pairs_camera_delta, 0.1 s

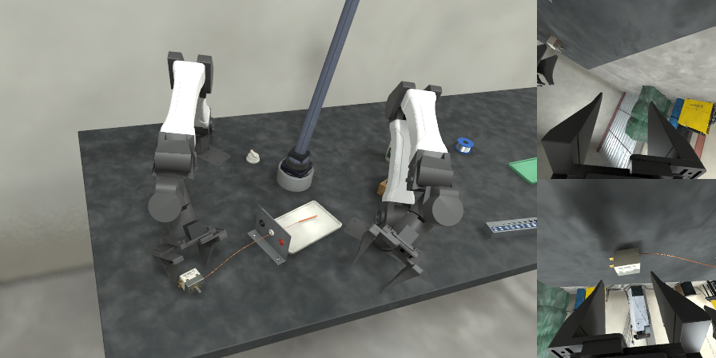R -168 189 981, 27 94 22, 74 -35 57, 75. L 204 197 950, -68 73 -9, 73 65 -23, 75. Camera 840, 12 -76 -63

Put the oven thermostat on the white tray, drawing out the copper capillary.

R: position x=+4 y=+10 z=+0 rotation rx=-0.7 ry=+0.6 rz=+0.2
